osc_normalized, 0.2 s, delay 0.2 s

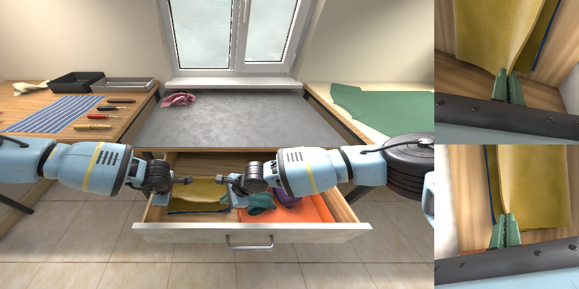R 509 -25 60, 9 44 -89, 98 12 16, 2. L 521 190 72, 22 11 -97, -98 2 -22, 3. Base. Head 0 43. Camera 241 0 610, 73 0 -68, 0 -100 0

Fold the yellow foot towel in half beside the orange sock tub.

[0.000, 0.000, 0.000, 0.000, 0.000, 0.000, 0.98, -0.008, 0.001, 0.000, 0.000, 0.000, 0.000, 0.91, 0.000, 0.000, 0.000, 0.000, 0.000]
